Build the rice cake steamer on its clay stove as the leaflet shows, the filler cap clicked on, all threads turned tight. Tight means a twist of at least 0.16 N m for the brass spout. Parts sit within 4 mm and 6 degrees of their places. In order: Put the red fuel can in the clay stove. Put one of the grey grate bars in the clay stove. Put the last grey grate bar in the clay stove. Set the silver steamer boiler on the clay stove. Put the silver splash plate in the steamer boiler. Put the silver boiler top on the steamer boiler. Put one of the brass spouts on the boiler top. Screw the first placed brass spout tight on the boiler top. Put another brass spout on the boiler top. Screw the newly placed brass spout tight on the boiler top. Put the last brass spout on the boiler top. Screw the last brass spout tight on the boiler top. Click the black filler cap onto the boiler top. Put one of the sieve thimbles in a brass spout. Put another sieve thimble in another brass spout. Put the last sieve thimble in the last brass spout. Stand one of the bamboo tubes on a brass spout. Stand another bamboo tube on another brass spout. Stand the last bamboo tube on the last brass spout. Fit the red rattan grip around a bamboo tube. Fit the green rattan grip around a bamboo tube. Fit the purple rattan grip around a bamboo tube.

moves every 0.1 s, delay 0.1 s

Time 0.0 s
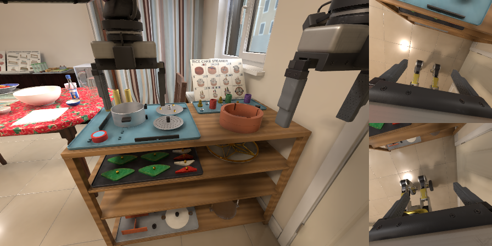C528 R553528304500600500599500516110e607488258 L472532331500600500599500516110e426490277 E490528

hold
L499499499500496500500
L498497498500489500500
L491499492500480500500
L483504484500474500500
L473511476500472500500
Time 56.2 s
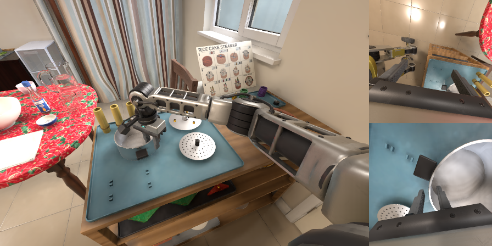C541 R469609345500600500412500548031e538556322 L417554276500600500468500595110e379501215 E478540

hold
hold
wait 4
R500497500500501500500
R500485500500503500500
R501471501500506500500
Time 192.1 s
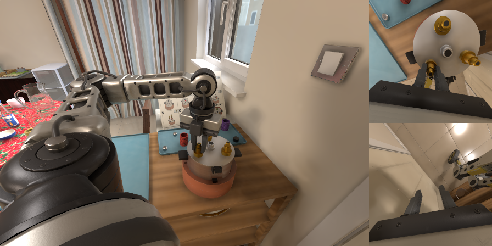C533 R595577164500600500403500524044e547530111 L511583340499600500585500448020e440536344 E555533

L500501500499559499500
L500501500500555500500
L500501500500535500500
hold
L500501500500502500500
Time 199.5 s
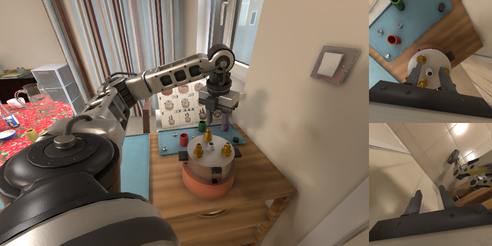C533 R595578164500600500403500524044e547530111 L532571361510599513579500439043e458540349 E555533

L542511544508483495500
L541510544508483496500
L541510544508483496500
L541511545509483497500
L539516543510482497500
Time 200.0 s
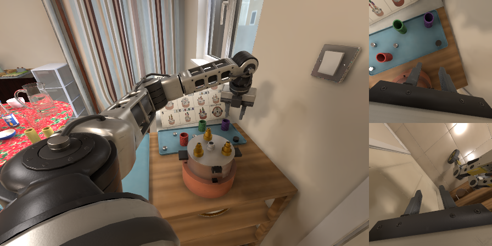C533 R595577164500600500403500524044e547530111 L554576384510595529594500467043e481540349 E555533

L537524540510481497500
L529537531507486498500
L519548521504494499500
L509553512502499500500
L503552505
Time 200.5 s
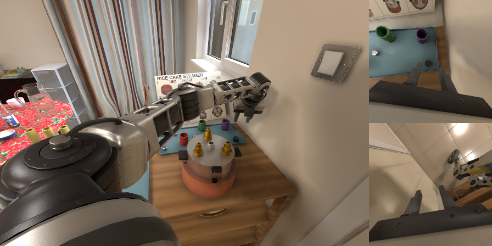C533 R595577164500600500403500524044e547530111 L568596398505592539599500487043e501546342 E555533

L501542501
L500528500
L500514500
hold
hold
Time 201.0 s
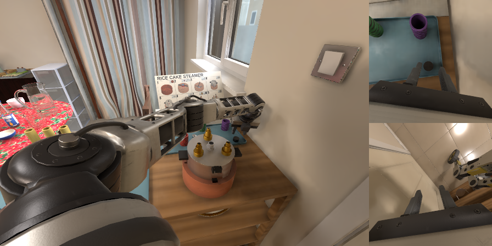C533 R595577164500600500403500524044e547530111 L568609398505592539599500486043e503552341 E555533

L500500500
hold
L499506501
L498514502501499500500
L498518502
L499518501
L499516501
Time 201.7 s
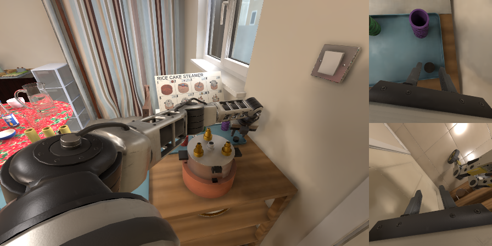C533 R595577164500600500403500524044e547530111 L567615399505591540599500487043e504554339 E555533

L499514500
L500509500
hold
L500500500
hold
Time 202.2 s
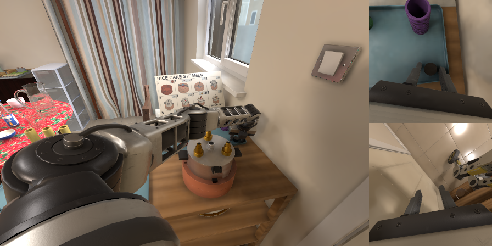C533 R595577164500600500403500524044e547530111 L567620399505591540599500487043e505556338 E555533

L500500500500500500460
L500500500500500500460
L500500500500500500465
hold
hold
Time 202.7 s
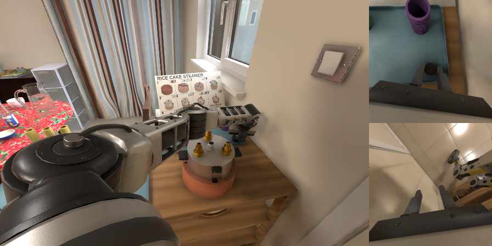C533 R595577164500600500403500524044e547530111 L567620399505591540599500487029e505556338 E555533

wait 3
L500499500
L500489500500501500500
L499475499500502500500
L493468491500504500500
L485469482500505500500
L480470477500505500500
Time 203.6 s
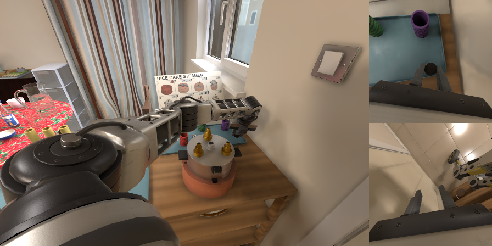C533 R595577164500600500403500524044e547530111 L565610396507591541598500483029e499553342 E555533

L475466472499505500500
L471461466499505500500
L468459463499505500500
L468459462499506501500
L469459462499507501500
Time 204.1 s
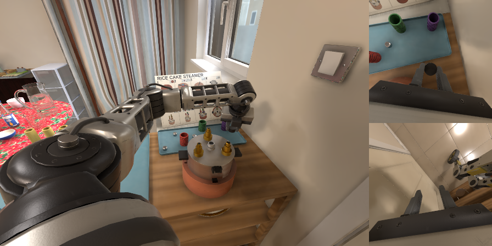C533 R595577164500600500403500524044e547530111 L550590379512591540596500473029e475546349 E555533

L469459462499507500500
L468459462499507500500
L468459462499507501500
L467463461499508501500
L467472460499508501500
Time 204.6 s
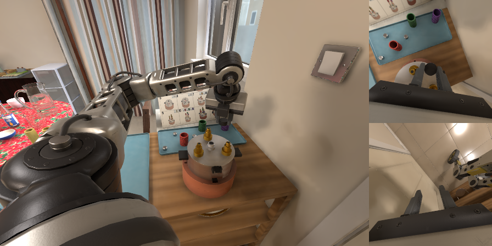C533 R595577164500600500403500524044e547530111 L533568359517591538592500460029e457538349 E555533

L473501468499506500500
L483532480
L492539491
L498529497
L500515499
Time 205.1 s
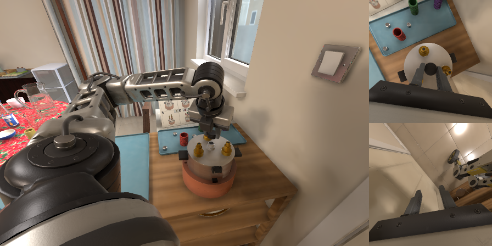C533 R595577164500600500403500524044e547530111 L523576348519591536589500454029e444538346 E555533

hold
hold
hold
L500501500501500501500
L500503500502500501500
L501504500502500500500
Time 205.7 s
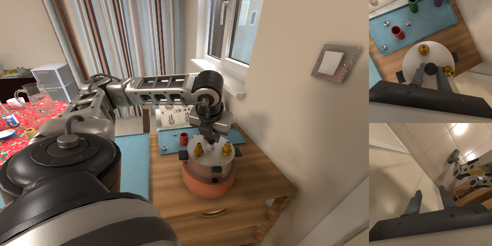C533 R595577164500600500403500524044e547530111 L523578347518591537589501454029e444538346 E555533

L501504501
L500505500
L500505500
L500505500
L500506500
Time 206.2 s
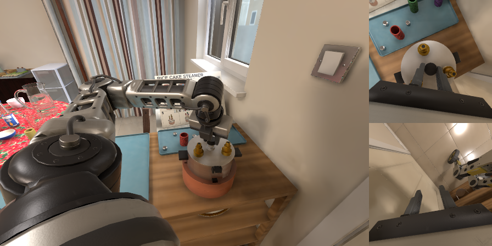C533 R595577164500600500403500524044e547530111 L523580348519591538589501454029e444539346 E555533

L499506500
L500505500
L500504500
L500505500
L500505500
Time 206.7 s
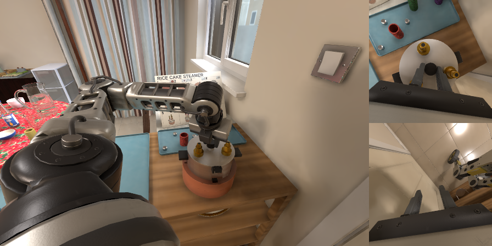C533 R595577164500600500403500524044e547530111 L523583348519591538589501454029e443539345 E555533

L500507500
L499508500
hold
hold
L500501501500500500500
hold
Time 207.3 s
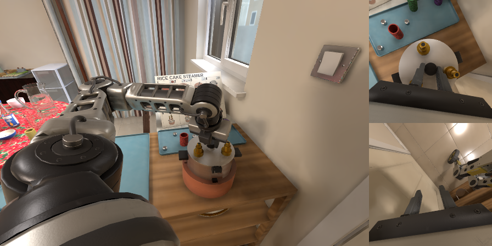C533 R595577164500600500403500524044e547530111 L523583348520590539589501454029e443539345 E555533

hold
hold
L500500500
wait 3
L500500500500500500514
hold
hold
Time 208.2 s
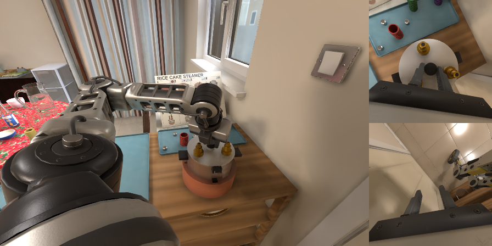C533 R595577164500600500403500524044e547530111 L523583348519590539589501454043e443539345 E555533

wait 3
L500498500
L500489500499497501500
L499478501499493501500
L498471501500483501500
L497470502502473500500
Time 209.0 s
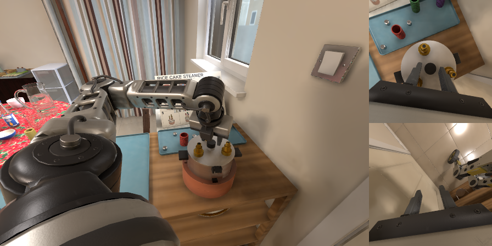C533 R595577164500600500403500524044e547530111 L523578348517591539591501458043e445539346 E555533

L496478503502470500500
L494487504501471500500e524495505
Re500501500 L491493506501471501500e514483503
Re500502500 L487498509502469501500e507475501
L483504512502466500500e501478499
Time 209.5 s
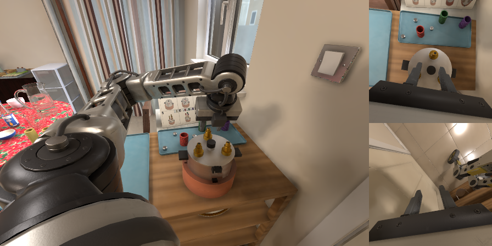C533 R595577164500600500403500524044e547531111 L520568350494590544600502509043e457536349 E555533

L479511515502466500500e498486498
L475517518502466501500e494495498
Re499496500 L472522521501466501500
L472524521501466501500
L474524519502466501500
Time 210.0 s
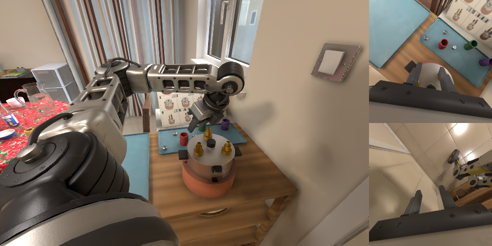C533 R595577164500600500403500524044e547531111 L508574358467588534575502566043e455529349 E555533

L477523516502466501500
L478522515501467501500
L478522515501467501500
L478522515501467502500
L479522516501466502500
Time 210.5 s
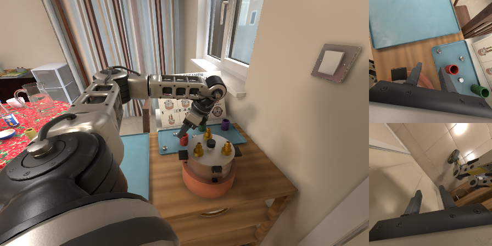C533 R595577164500600500403500524044e547530111 L494588368450586506514501599043e452535348 E555533

L480522516501466501500
L478524517500467501500
L475528521500467501500
L475529521501467501500
L480525518501468501500
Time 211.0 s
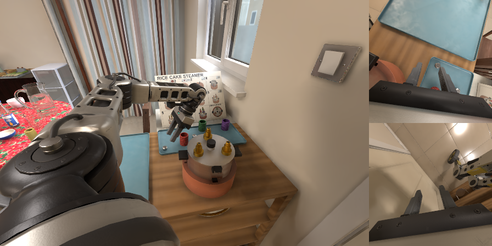C533 R595577164500600500403500524044e547530111 L482602378453585474453501588043e453539348 E555533

L487517512500471501500
L494508506500477501500
L498503502500486501500
L500500500500494500500
hold
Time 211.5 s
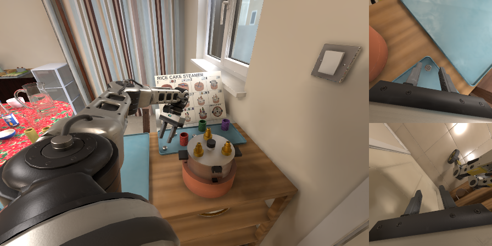C533 R595577164500600500403500524044e547530111 L477608383466584458421499562043e457542349 E555533

L500500500
hold
L500505500501500500495
L501513501501500499500
L502518501501501499500
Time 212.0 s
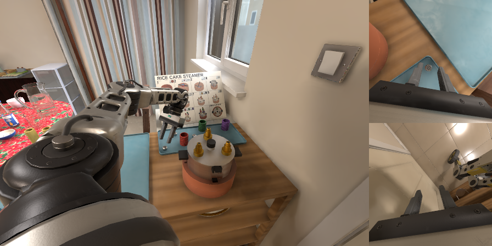C533 R595577164500600500403500524044e547530111 L477611383467585458421500561038e457543349 E555533

L502519501
L501518500
L500516500e508503501
L500511500
hold
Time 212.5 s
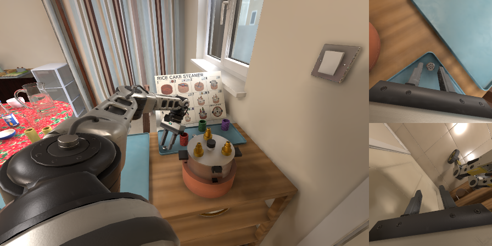C533 R595577164500600500403500524044e547530111 L478619383467585458421500562038e461545349 E555533

hold
hold
L500500501500500500462
hold
L500500500
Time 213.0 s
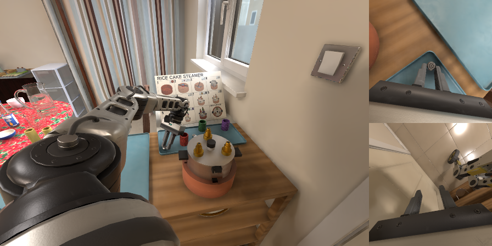C533 R595577164500600500403500524044e547530111 L478620383467585458421500562021e461546349 E555533

hold
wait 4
L500493500500499500500
L500482500500497500500
L502470499500491500500
L504461498500482500500
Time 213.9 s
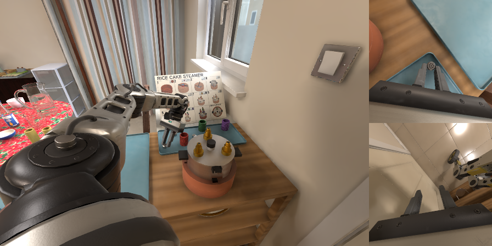C533 R595577164500600500403500524044e547530111 L478614383469585458419500559020e459544349 E555533

L511457494500474500500
L521456488499471500500
L530458484499472500500
L537460482499475500500
L541462480500476500500
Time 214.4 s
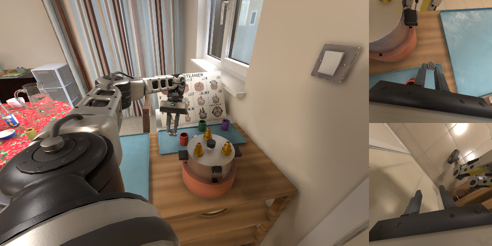C533 R595577164500600500403500524044e547530111 L488592378491585448401500516020e452537348 E555533

L543464479500475500500
L543465478499474500500
L543466479499474500500
L542471480499474500500
L539478482500473500500
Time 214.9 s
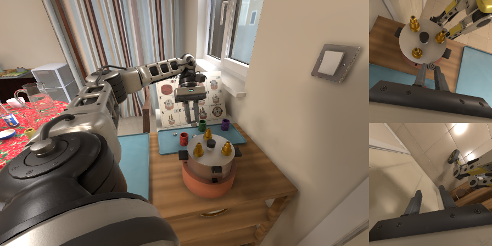C533 R595577164500600500403500524044e547530111 L511573366515585450405499470020e448534347 E555533

L530491487500478500500
L518505493500488499500
L508511497
hold
hold
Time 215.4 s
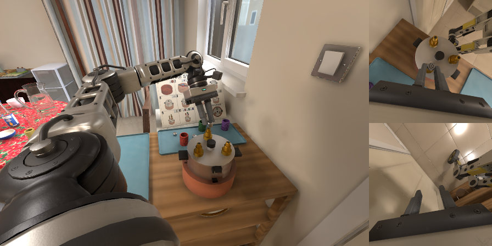C533 R595577164500600500403500524044e547530111 L522571361528585455415500447020e447534347 E555533

hold
L499501501
L498503502
L497504503500500501500
L498504502
L500505501
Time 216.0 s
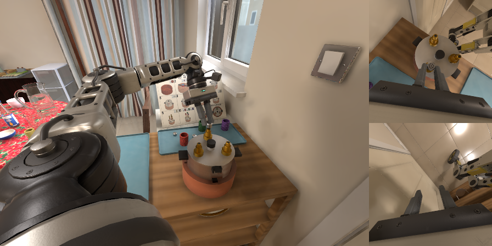C533 R595577164500600500403500524044e547530111 L521573362527585455415499447020e447534347 E555533

L500506500
L500505500
L500505500
L499506500
L499506500
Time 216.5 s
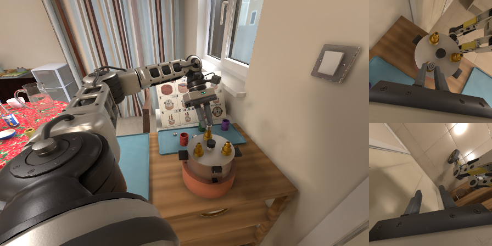C533 R595577164500600500403500524044e547530111 L522575362527585455415499447020e447534347 E555533

L499506500
L500506501
L500504501
L500503500
hold
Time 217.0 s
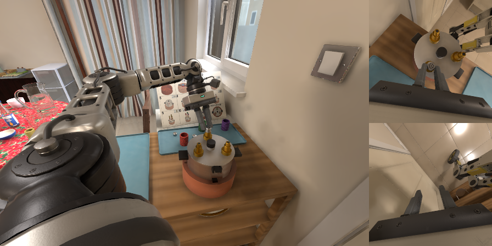C533 R595577164500600500403500524044e547530111 L521577362527585455415499447020e447535347 E555533

hold
L500500500500500500500
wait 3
L500500501500500500518
hold
L500500500
hold
